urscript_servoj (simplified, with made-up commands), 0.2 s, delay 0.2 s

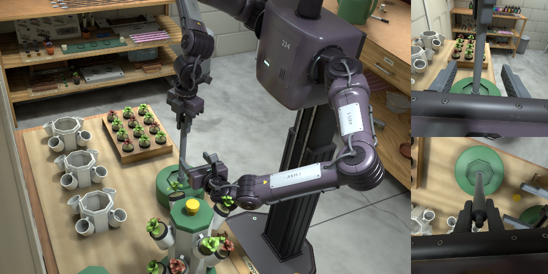R joints 114 13 -109 100 -72 21 153, 443 -2 307, 0 0 -100, -40 92 0, 20. L joints 70 62 -108 100 0 49 -126, 442 82 245, -2 -99 -17, -100 2 0, 70. Torso joints 844. Base. Camera 926 983 1138, -39 -68 -62, -89 44 8
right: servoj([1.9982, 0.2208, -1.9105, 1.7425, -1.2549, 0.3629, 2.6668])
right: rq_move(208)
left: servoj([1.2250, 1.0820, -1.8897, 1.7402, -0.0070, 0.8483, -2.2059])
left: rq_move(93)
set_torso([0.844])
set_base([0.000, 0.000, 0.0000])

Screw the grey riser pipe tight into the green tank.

right: servoj([1.9947, 0.2249, -1.9052, 1.7438, -1.2619, 0.3601, 2.7027])
right: rq_move(180)
left: servoj([1.2254, 1.0827, -1.8901, 1.7419, -0.0072, 0.8472, -2.2066])
set_base([0.000, 0.000, -0.0001])
